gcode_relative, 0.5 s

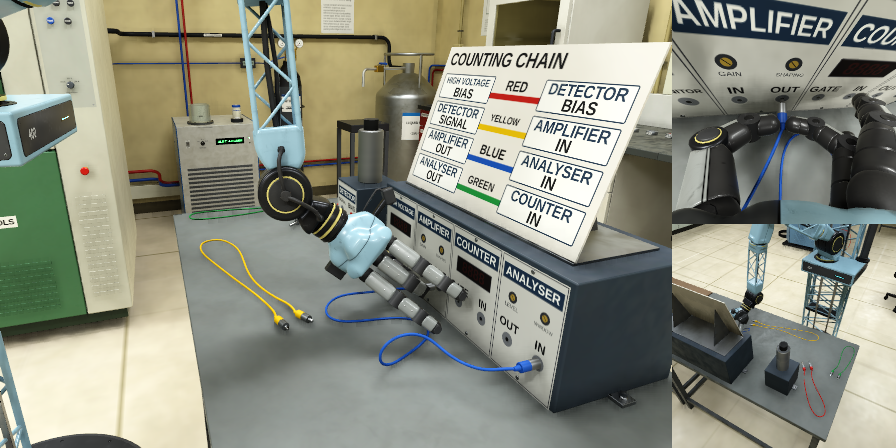R 763 -256 52, 78 -16 -61, -8 -99 15, 6, tips 0 -17 158, 30 97 175, 0 12 160, -30 97 175. Camera 442 -917 418, 24 91 -33, 97 -26 0

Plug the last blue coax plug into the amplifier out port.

G91 G1 X2.5 Y0.1 Z-0.2 A0.0 B0.0 C0.0 S0.0
M100 (thumb) 0.0 2.9 -1.1
M100 (index) 0.0 -1.2 0.1
M100 (middle) 0.0 -3.0 -2.0
M100 (ring) 0.0 -1.9 -0.1
